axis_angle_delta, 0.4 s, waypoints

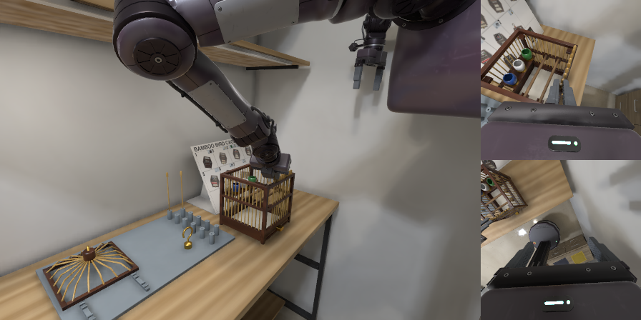R 439 -313 528, 0 0 -100, 0 -100 0, 110. L 458 70 235, 47 -59 -66, -79 -61 -1, 7. Base. Camera -112 544 487, 83 -50 -27, -51 -86 4

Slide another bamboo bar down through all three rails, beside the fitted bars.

right position: 0.0 0.0 0.0
left position: 0.0 0.1 -1.0; rotation: 0.14 0.78 -0.61 0.3; gripper: 1.8
base: 0.0 0.0 0.0
